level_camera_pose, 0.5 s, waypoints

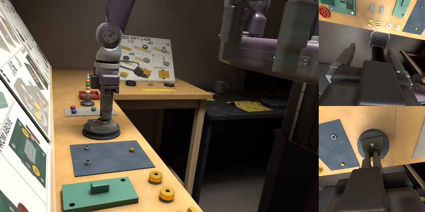R -131 244 700, 1 100 0, -38 0 93, 11. L 126 17 337, 0 100 0, -37 0 93, 94. Base. Camera 304, 3 28 96, 99 -10 0
R467561425501600500462500593011 L532504334500600500463500593094 B500500500

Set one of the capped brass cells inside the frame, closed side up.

R467562425501600500462500593007 B501500500
